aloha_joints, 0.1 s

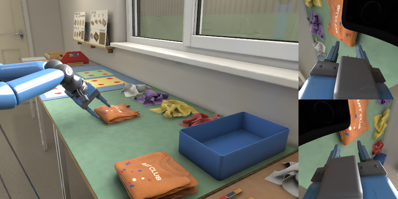R joints -30 -10 106 -21 -62 -56, 477 -67 848, 64 1 -77, 77 -1 64, 56. L joints -32 -9 105 -22 -62 -54, 477 57 849, 65 -1 -76, -76 -1 -65, 55. Torso joints 723. Base. Camera 140 -965 1209, 51 80 -32, 84 -54 0
[-0.550, -0.164, 1.838, -0.379, -1.075, -0.942, 0.58, -0.524, -0.173, 1.850, -0.361, -1.079, -0.969, 0.59, 0.723, 0.000, 0.000, 0.000]

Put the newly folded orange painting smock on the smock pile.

[-0.537, -0.147, 1.791, -0.376, -1.041, -0.943, 0.58, -0.516, -0.157, 1.803, -0.362, -1.047, -0.965, 0.59, 0.723, 0.000, 0.000, 0.000]
